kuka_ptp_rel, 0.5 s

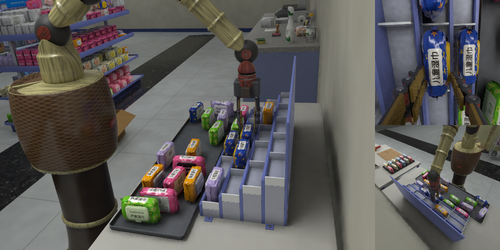R joints 1 52 21 65 0 42 97, 751 -10 142, 0 0 -100, -99 13 0, 44. Torso joints 406. Base. Camera 780 -1194 678, -20 89 -40, 98 17 -10

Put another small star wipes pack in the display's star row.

PTP_REL {A1 -0.04, A2 0.06, A3 -0.04, A4 -0.06, A5 -0.08, A6 0.10, A7 0.09}
GRIP(58.9)
